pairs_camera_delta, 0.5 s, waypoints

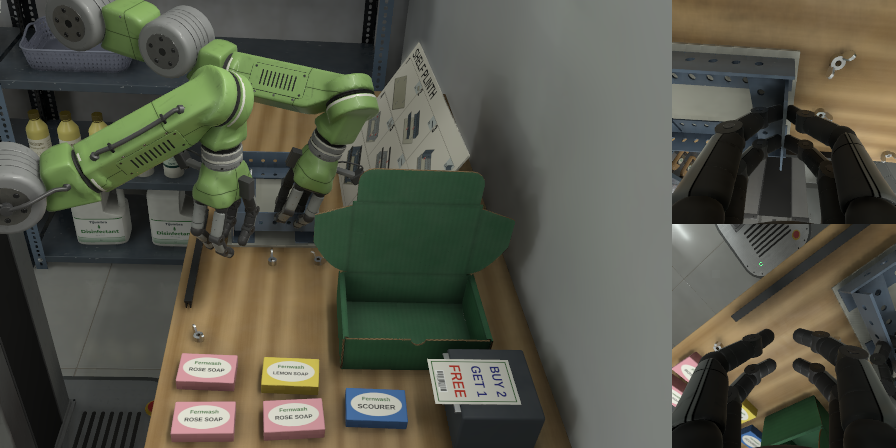R -176 26 1092, -6 79 61, 51 -50 70, 19, tips 19 -17 147, 18 17 146, -18 17 146, -18 -17 147. L -83 -14 1206, -42 71 56, 8 64 -76, 0, tips 18 6 146, 18 -6 146, -18 -7 146, -18 5 146. Base. Camera 791, 6 -79 -61

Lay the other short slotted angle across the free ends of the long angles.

R: position x=+0 y=+0 z=+0 grip=+1 thumb thumb_x=+0 thumb_y=+0 thumb_z=+0 index index_x=+0 index_y=+1 index_z=+0 middle middle_x=+0 middle_y=+0 middle_z=+0 ring ring_x=+0 ring_y=+0 ring_z=-1 | L: position x=-2 y=+16 z=+13 rotation rx=-0.1 ry=+0.0 rz=-0.1 grip=+1 thumb thumb_x=+0 thumb_y=-27 thumb_z=-17 index index_x=+0 index_y=+39 index_z=-30 middle middle_x=+0 middle_y=+35 middle_z=-24 ring ring_x=+0 ring_y=-37 ring_z=-27 | base forward=+0 left=+0 turn_left=+0.0
